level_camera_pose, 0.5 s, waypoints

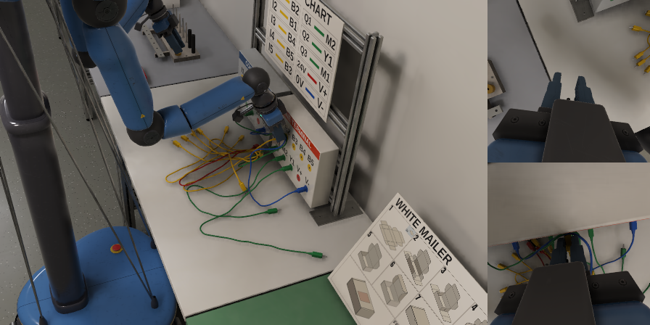R 155 1023 1340, 36 92 15, 38 0 -93, 11. L -181 1005 1806, 49 87 -8, -15 0 -99, 26. Base. Camera 1182, 3 65 76, 100 -5 0
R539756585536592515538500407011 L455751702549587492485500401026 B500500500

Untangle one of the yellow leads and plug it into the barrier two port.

R542756587537592516538501408000 L455751701549587492485500401026 B501501500
